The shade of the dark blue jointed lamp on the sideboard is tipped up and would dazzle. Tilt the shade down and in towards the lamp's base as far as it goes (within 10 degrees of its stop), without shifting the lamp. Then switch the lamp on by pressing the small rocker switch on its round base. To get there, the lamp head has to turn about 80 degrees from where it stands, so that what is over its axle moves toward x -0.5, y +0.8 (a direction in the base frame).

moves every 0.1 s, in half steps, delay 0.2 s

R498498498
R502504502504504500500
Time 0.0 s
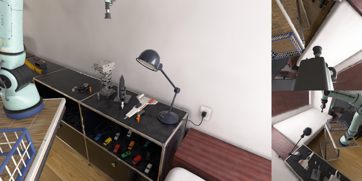C528 R476509395500600500598500518040e387476419

R509512509510512497500
R515520517516520495500
R520526522522524494500
R524528524524528494500
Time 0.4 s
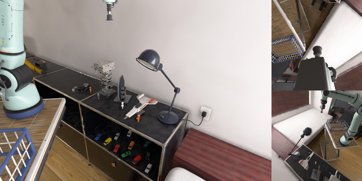C528 R478511397502600507600497509040e388477419

R524528524523530492500
R524528524523528492500
R524528524524528494500
R524530524524530494500
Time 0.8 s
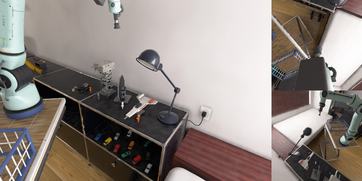C528 R484518403510597523599493487040e389477418

R524528526523530492500
R524528526523528492500
R524528524524528494500
R524528524524530494500
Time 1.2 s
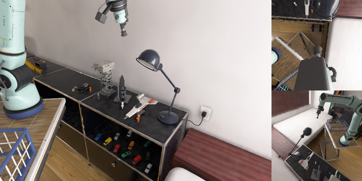C528 R490525409522591536593492464040e390477418

R524528524522530494500
R524526524522530494500
R526526526522530494500
R524528526522530494500
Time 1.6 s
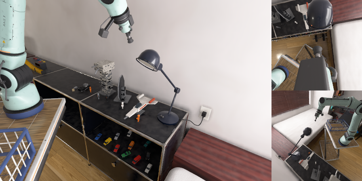C528 R496532415535583545582497442040e390478418

R524528526522530494500
R522522522520528494500
R517518517516522495500
R509510509510512497500
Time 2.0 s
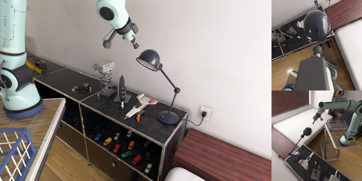C528 R502538421548573548567505426040e391478419

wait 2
R498498498500500500500
hold
R500504502500500500460
R515522517
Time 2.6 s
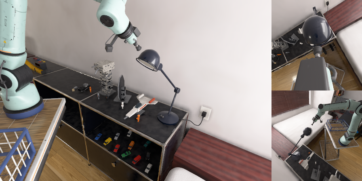C528 R503539423552571548562507422040e391478419

R528540528
R528536526
R517524517
R509512509
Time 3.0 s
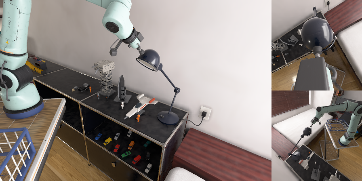C528 R508546428551571548562507422000e397480420

R504506504502500498500
R502508504
R502512502504500496500
R498518500509500491500
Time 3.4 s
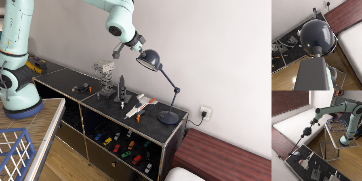C528 R509548429552570548562507422000e398481420

R496526496513500487500
R492536495518498480500
R491544493524498476500
R492548495524500476500
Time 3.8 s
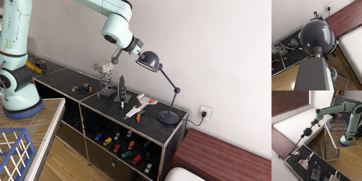C528 R507552427559559555563508423000e398481416

R494552495524500476500e526518448
R496554496524500476500
R500554498524500476500
R502552502522500476500
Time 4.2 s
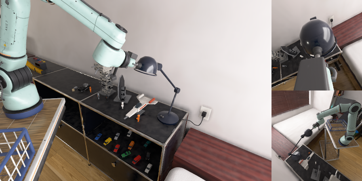C528 R505562425568536563565509425000e403484405

R506552505522500476500
R509552507524500476500
R511552509524500476500
R515550513522500476500e566572450
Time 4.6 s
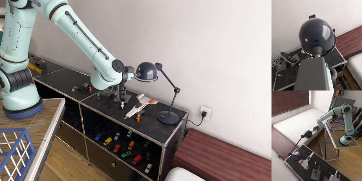C528 R505573425573512567567510426000e414493395

R517548515522500476500
R519546516524500476500
R522544520524500476500
R524542522524500476500
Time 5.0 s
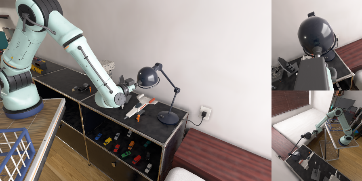C528 R508584427573486567569510428000e429510385

R524538522522500476500
R520526518516500481500
R513514513511500487530
R507506507
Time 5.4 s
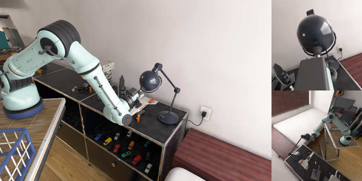C528 R512592431568463563571509430000e440528381

hold
R502500504500500500500
hold
hold
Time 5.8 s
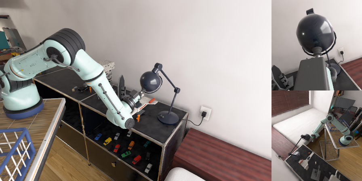C528 R513593432567460563571509430040e442531381

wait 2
R494498499492500505500
R488504497485498509500
R480508498477496512500
R476510498469494515500
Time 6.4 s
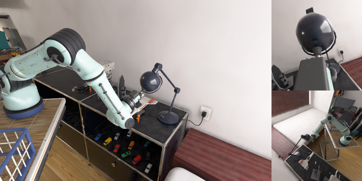C528 R512594432568464564571508430040e441528382

R476512498467494517500e478452520
R476514502467494517500
R474514506467494515500
R475514510467492515500
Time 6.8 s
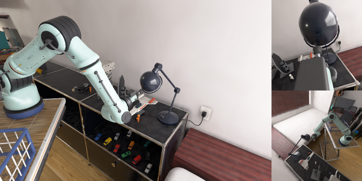C528 R508597432568488572573501432040e436518386

R477514516469492517500
R477514518467494515500
R478514522467492513500
R478514526467492513500
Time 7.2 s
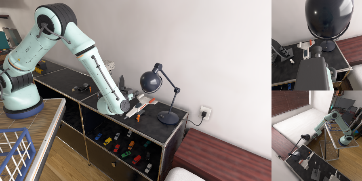C528 R503601435564514576577493437040e432509395

R480514528467492513500
R481514532467492513500
R483518536467492513500
R485518537467490513500
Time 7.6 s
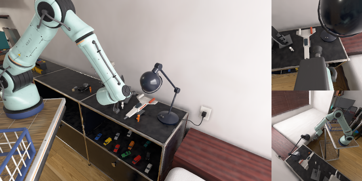C528 R498604441557539573582486444040e428502406

R489518541467490511500e490484551
R492520543465492509500e492488553
R496522545465492509500
R502524548466490507500
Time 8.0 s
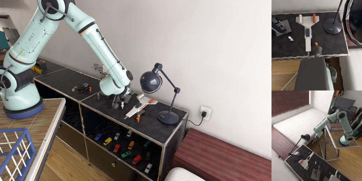C528 R496609450547561564587480455040e426499417

R508528549466490507500
R514530549464492505500
R522534548464492503500
R532540547464492503500
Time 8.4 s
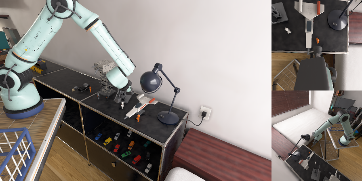C528 R497615461539578549591475467040e427500435

R546548546464494501500
R558552543464496499500
R567556534466496497500
R574558524467496495500
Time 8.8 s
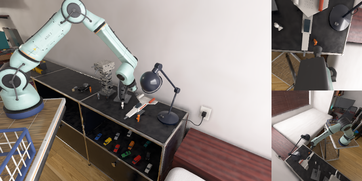C528 R506625471536589528593469480040e428513463

R581560513471498494500
R585560505475500494500
R586558495477502494500
R584556491481502494500e530630525
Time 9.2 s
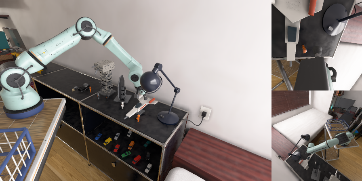C528 R524638477538592508592462491040e433538482

R569548488485502493500e527610508
R549536486490502495500e522580496
R525518488
R507504491
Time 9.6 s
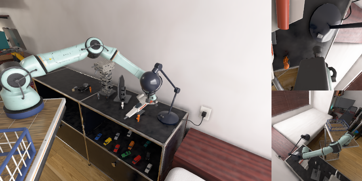C528 R540649476542590495590457495040e438561484

R500498496
hold
hold
hold
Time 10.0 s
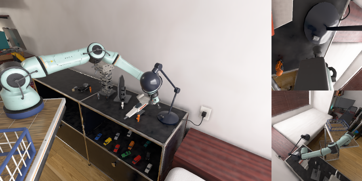C528 R543651475543590494590457495040e439563484

R498496496
R497496494
hold
hold
R498496498
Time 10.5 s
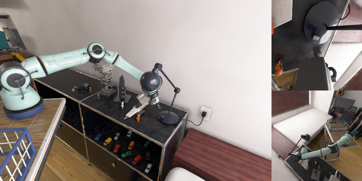C528 R543650475543590494590457495040e439562484

hold
R508514497
R522548496
R528564494
R524552494
R518536496
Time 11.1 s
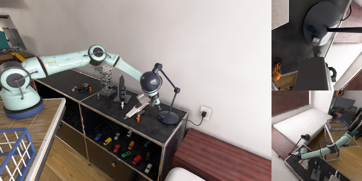C528 R546658474543590494590457495040e443572480

R514526495
R510520495
R506518496
R502512496
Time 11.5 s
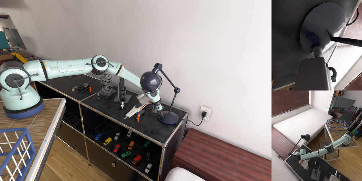C528 R550665474543590494590457495040e445581477

hold
R498506496
hold
hold
R486480497
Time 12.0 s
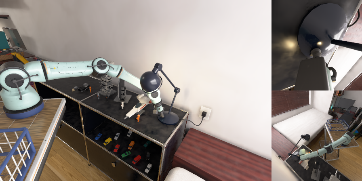C528 R551667474543590494590457495040e445582476

R474452500
R469422511
R466402519e465414539
R468396529
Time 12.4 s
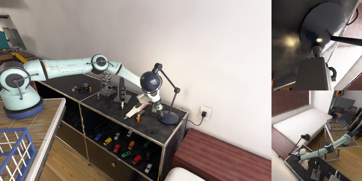C528 R547660474543590494590457495040e442570481

R475400534
R482416530
R486440523
R493466511
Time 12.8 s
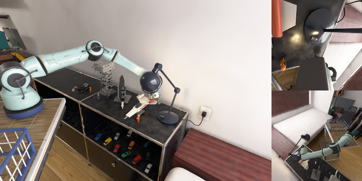C528 R541639481543590494590457495040e435555487

R496486502
hold
hold
hold
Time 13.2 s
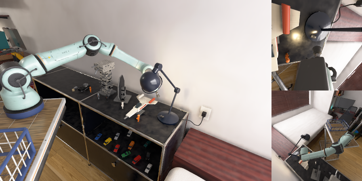C528 R540633484543590494590457495040e433552488

hold
hold
hold
hold
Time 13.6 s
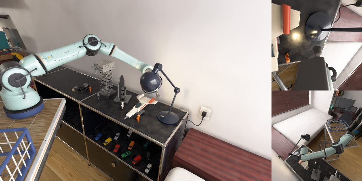C528 R540633484543590494590457495040e433552488

hold
hold
hold
hold
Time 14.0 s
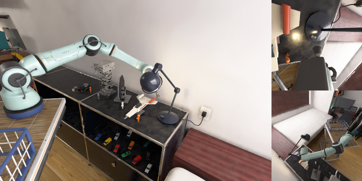C528 R540633484543590494590457495040e433552488

done
